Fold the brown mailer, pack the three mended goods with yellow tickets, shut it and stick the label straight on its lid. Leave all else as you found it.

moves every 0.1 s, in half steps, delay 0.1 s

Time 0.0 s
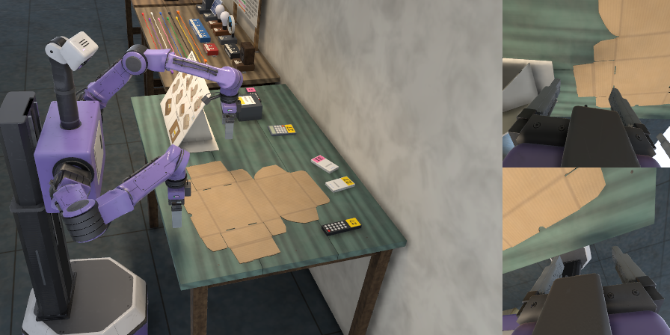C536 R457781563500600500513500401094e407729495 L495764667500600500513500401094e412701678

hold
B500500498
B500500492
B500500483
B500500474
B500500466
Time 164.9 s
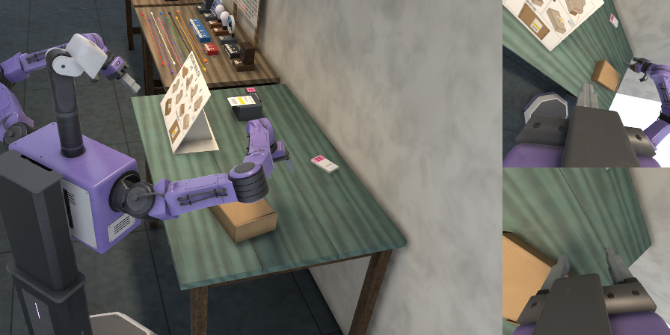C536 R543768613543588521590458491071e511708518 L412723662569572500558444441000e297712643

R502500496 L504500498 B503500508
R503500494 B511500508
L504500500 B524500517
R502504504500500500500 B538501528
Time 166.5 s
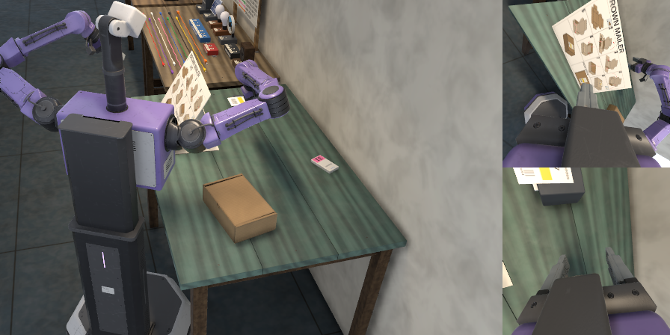C536 R528769729532588536587458525071e532708628 L388723727565572525576444467000e288712667

L501496492
hold
hold
hold
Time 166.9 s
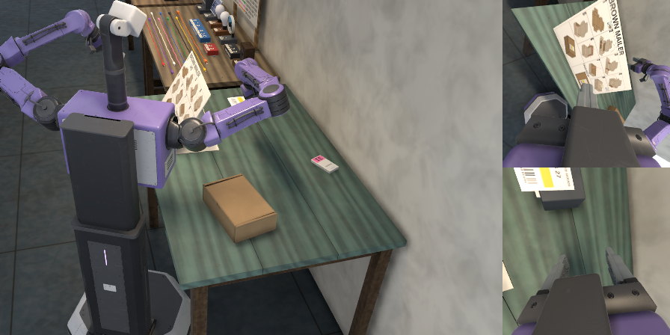C536 R528768730532587536587458525071e533708630 L388723727565572525576444467000e288712668

hold
hold
hold
R473508535
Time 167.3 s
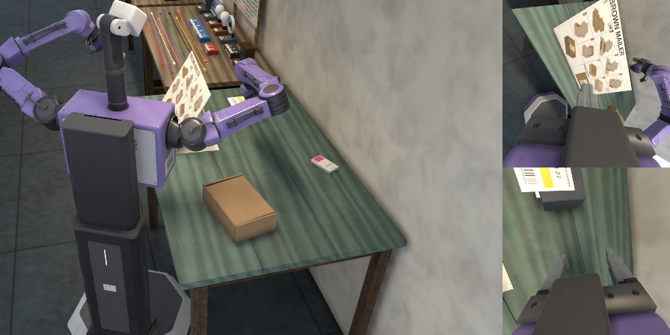C536 R528768730532588536587458525071e533708630 L388723728565572525576444467000e288712668

R444518571
R419528602
R408530613e423488623
R404530615e417504622
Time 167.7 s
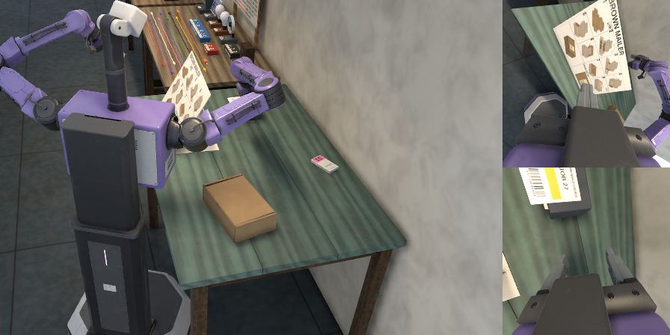C536 R522771738532588536587458525071e527705640 L389723727564572525576444467000e288712668

R404530615502498500500e410518617
R406530615e404528611
R409528609
R433520580
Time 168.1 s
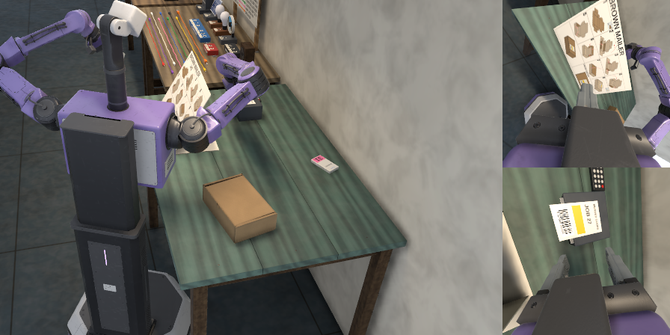C536 R508775756532588535587458525071e514707659 L388723727564572525576444467000e288712668

R460512546
hold
hold
hold
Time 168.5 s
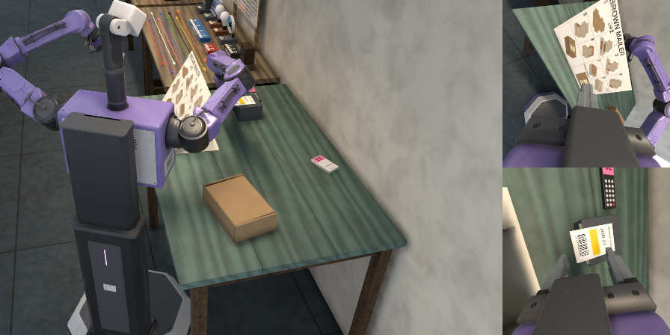C536 R499778766532588536587458525071e504711668 L388723728565572525576444467000e288712668

hold
R505518510500498500500
R511536515
R518552520
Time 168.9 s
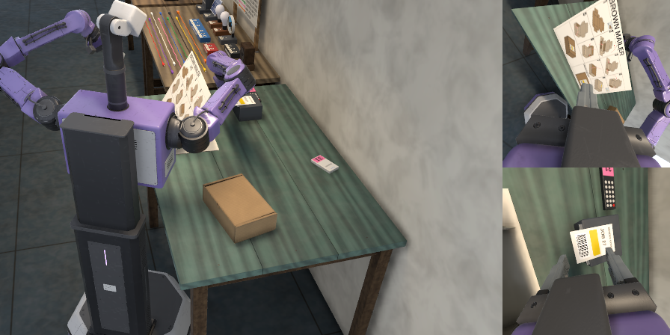C536 R499778767532587536587458525071e504711668 L388723728565572525576444467000e288712668

R520556522500498500500
R518550520
R516540519
R513524513
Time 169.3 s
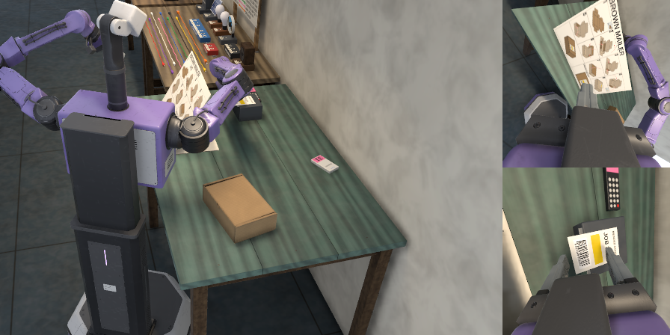C536 R502787770532588536587458526071e502716671 L388723728564572525576444467000e288712668

R513508509
R512486505
R510468503
R512460503e509492491
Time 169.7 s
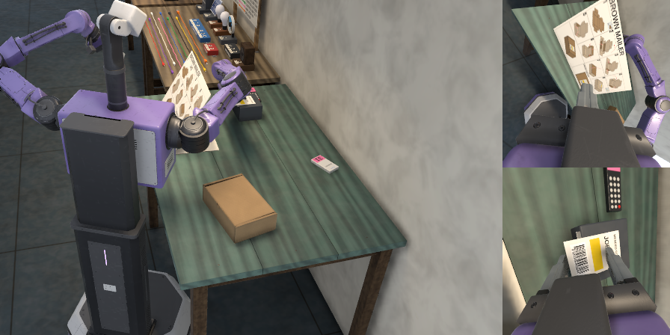C536 R504790772531588536587458527071e501719672 L388723728565572525576444467000e288712668

R512464503
R512474503
R508480501
hold
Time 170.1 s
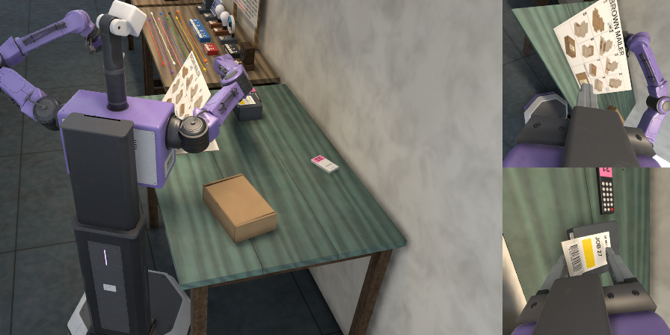C536 R506784772531588537587458527071e502718671 L388723727565572525576444467000e288712668

hold
R500498500
R500498500500500500494
hold
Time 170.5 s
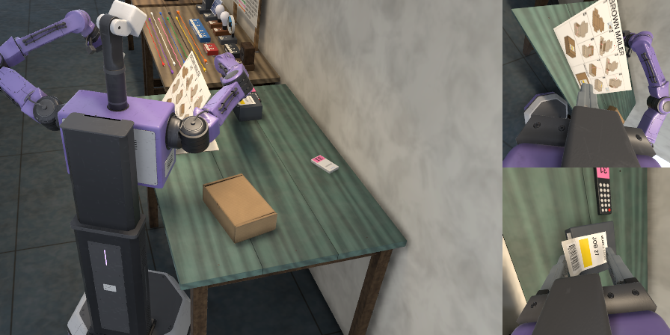C536 R506782772532588537587458527071e502717671 L388723727565572525576444467000e288712668

R500498500500500500494
hold
R500498500500500500494
hold
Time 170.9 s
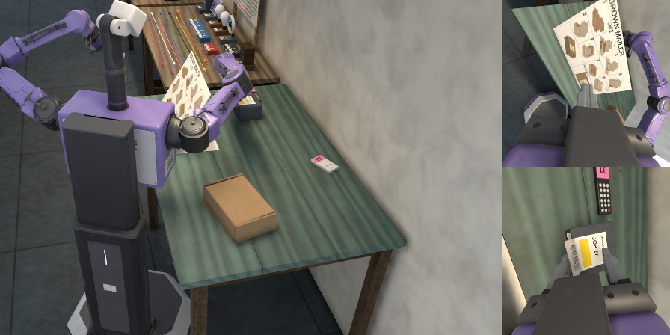C536 R507782773532588537587458527059e502717671 L388723728565572525576444467000e288712668

R498500500500500500494
R492504497
R486508495500500500494
R479510494
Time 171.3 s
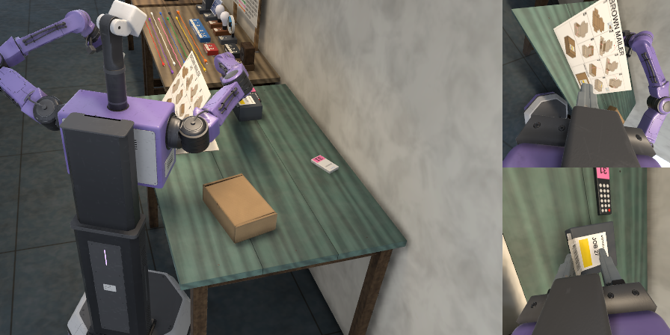C536 R506782773531588537587458527047e502717671 L388723728565572525576444467000e288712668

R477510492500500500494
R483508493
R490504497500500500494
hold
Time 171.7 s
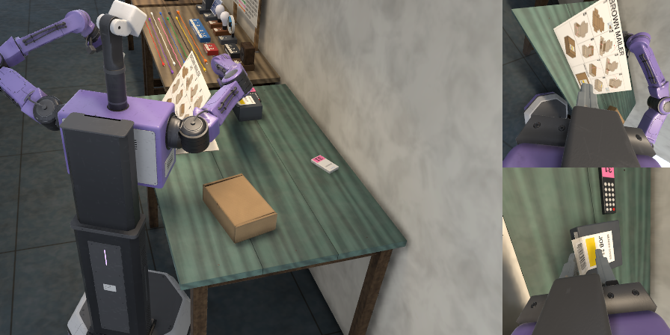C536 R503784771532588537587458527035e502716671 L388723728565572525576444467000e288712668

R500500500500500500494
hold
R500500500500500500494
hold
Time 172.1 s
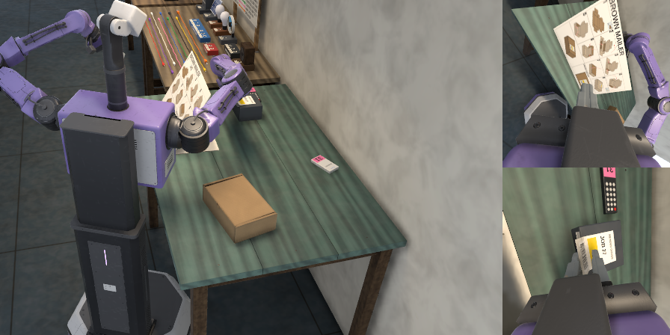C536 R503784771532588537587458527023e501716671 L388723728565572525576444467000e288712668

R500500500500500500494
hold
R500500500500500500497
hold
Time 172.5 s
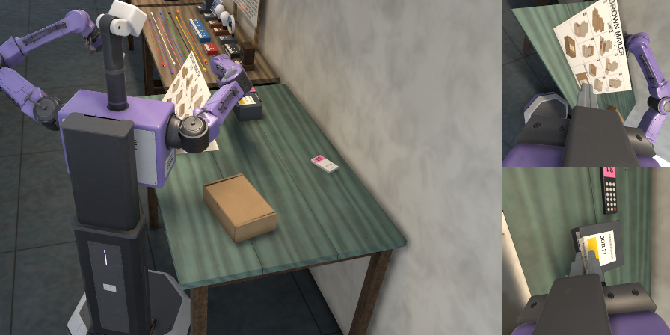C536 R502784771532588537587458527011e501716671 L388723728565572525576444467000e288712668

R500500500500500500497
hold
hold
R502500500
